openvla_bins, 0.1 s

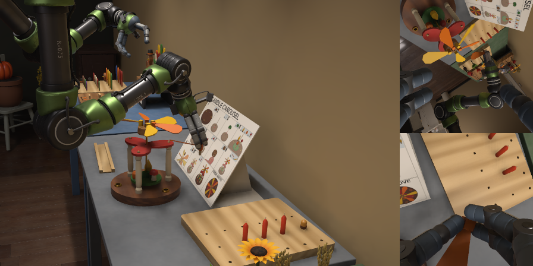R 2 28 1321, 36 93 7, 10 4 -99, 3, tips 0 -11 144, 12 7 144, -12 11 146. L -230 -313 1648, 33 82 -47, 85 -47 -23, 70, tips 0 44 145, 12 -43 146, -12 -43 146. Base. Camera 685, 3 -95 -32

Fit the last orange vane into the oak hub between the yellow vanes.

121 117 134 129 114 124 0 128 128 128 128 128 128 128 128 128 128 128 128 128 128 128 142 128 128 128 128 128 128 128 128 128 128 128 128
